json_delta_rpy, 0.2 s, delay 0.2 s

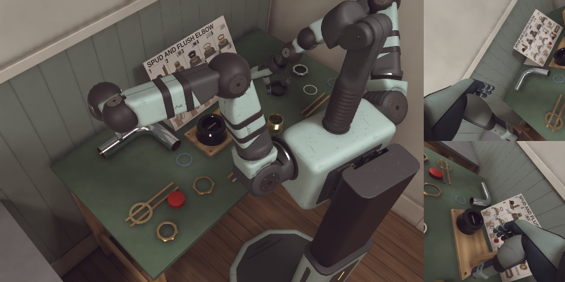R 450 -58 1010, -1 0 -100, 69 73 -1, 76, tips 13 -5 105, 18 83 105, 3 84 105, -10 84 102. L 327 481 1270, 0 0 -100, -100 0 0, 81, tips 13 10 103, 18 -89 104, 3 -89 105, -11 -90 102. Base. Camera -351 591 2013, 54 -31 -79, -50 -86 0

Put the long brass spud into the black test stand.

{"right": {"position": {"x": -9.3, "y": -23.5, "z": -37.8}, "rotation": {"roll": 0.0, "pitch": 0.1, "yaw": 7.9}}}
